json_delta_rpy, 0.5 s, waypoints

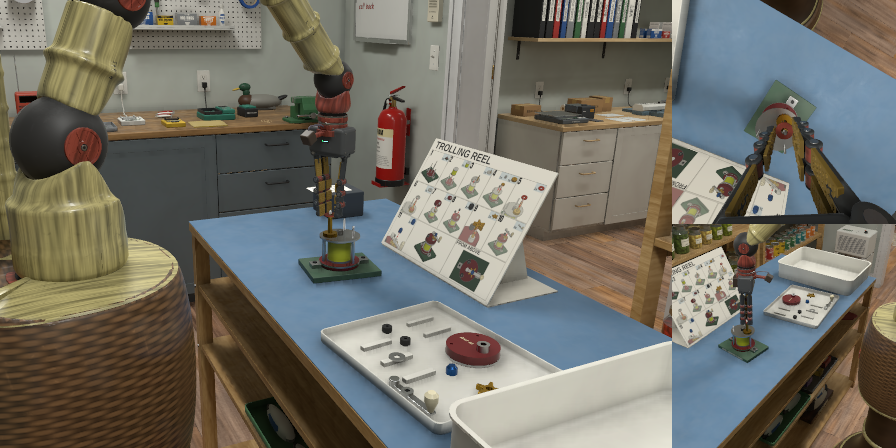R 615 190 154, 0 1 -100, -36 93 1, 25. Camera -143 -969 553, 53 79 -30, 84 -55 2

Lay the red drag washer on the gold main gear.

{"arm": {"position": {"x": 0.0, "y": 0.0, "z": -6.0}, "rotation": {"roll": -0.3, "pitch": 0.1, "yaw": 0.0}, "grip": 0.16}}
